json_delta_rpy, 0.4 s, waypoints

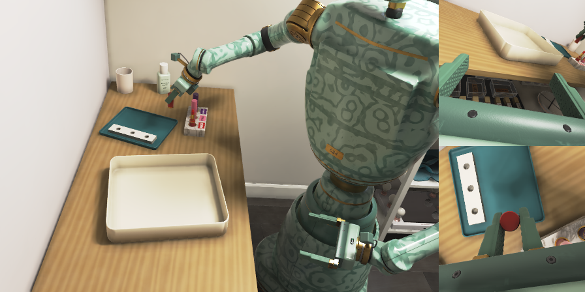R 296 -604 141, 28 -48 -83, -86 -51 0, 21. L 350 104 100, 51 -86 -7, -84 -51 19, 110. Camera 1052 467 904, -56 -58 -59, -76 64 9

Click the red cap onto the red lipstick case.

{"right": {"position": {"x": -81.9, "y": 76.8, "z": 8.1}, "rotation": {"roll": 0.3, "pitch": 0.0, "yaw": -1.9}, "grip": 0.15}, "left": {"position": {"x": 0.0, "y": -0.1, "z": 0.1}}}
